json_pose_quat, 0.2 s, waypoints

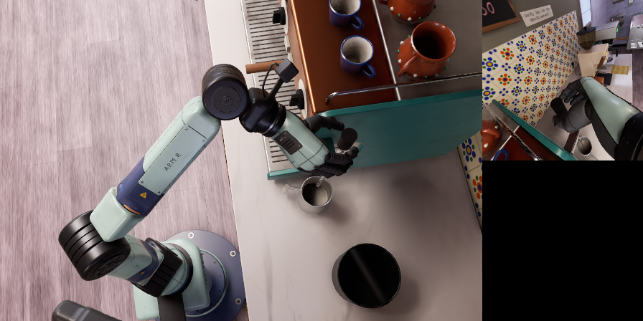R 132 -451 528, 13 -81 -58, -99 -16 1, 36, tips 15 21 124, 21 72 125, 4 73 125, -12 75 122, -27 76 110. Camera -90 -236 1296, 28 -4 -96, -19 -98 -2
{"arm": {"position": [0.132, -0.451, 0.528], "rotation": [0.300, 0.678, -0.574, 0.348], "gripper": 0.036, "thumb": [0.015, 0.021, 0.124], "index": [0.021, 0.072, 0.125], "middle": [0.004, 0.073, 0.125], "ring": [-0.012, 0.075, 0.122], "little": [-0.027, 0.076, 0.110]}}

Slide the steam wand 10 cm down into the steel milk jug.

{"arm": {"position": [0.133, -0.458, 0.529], "rotation": [0.300, 0.678, -0.573, 0.350], "thumb": [0.015, 0.020, 0.124], "index": [0.021, 0.074, 0.125], "middle": [0.004, 0.074, 0.125]}}
